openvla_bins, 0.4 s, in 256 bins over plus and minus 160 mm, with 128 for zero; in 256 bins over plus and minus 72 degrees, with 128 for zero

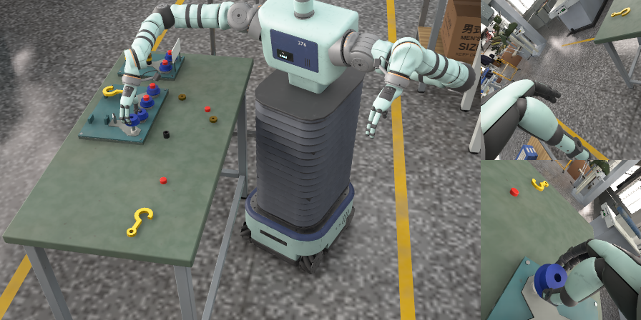R -376 -146 1897, 3 75 66, -39 61 -68, 34, tips 12 14 104, 18 62 105, 3 61 105. L 378 -98 1509, 2 75 66, 58 -55 60, 81, tips 13 10 103, 18 -89 104, 3 -89 105. Base. Camera 2022, -2 -75 -66

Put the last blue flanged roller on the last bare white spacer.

128 141 140 128 128 128 61 128 128 128 128 128 128 128 128 128 128 128 128 128 128 128 255 128 128 128 128 128 128 128 128 128 128 128 128
